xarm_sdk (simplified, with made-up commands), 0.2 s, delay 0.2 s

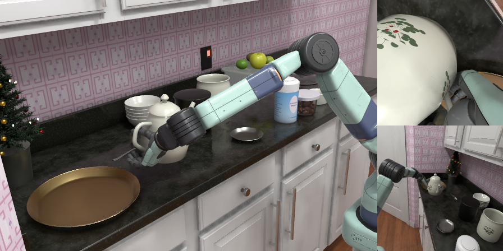R 504 -529 135, 11 -99 5, -4 -5 -100, 48, tips 15 15 124, 21 77 125, 4 80 125, -13 80 121, -28 82 109. Camera 1059 313 583, -62 -69 -38, -73 68 -5
arm.set_servo_cartesian([504.3, -528.8, 134.6, -87.3, -2.5, -173.6])
arm.set_gripper_position(427)
arm.move_thumb(14.6, 15.1, 124.2)
arm.move_index(21.4, 77.1, 124.7)
arm.move_middle(4.2, 79.7, 125.5)
arm.move_ring(-12.8, 79.9, 121.4)
arm.move_little(-27.6, 82.1, 109.0)

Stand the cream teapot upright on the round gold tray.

arm.set_servo_cartesian([607.2, -534.9, 134.3, -87.5, -3.3, -160.7])
arm.set_gripper_position(519)
arm.move_thumb(7.6, 6.6, 123.7)
arm.move_index(22.4, 79.6, 125.2)
arm.move_middle(4.1, 79.8, 125.5)
arm.move_little(-27.2, 81.4, 109.2)
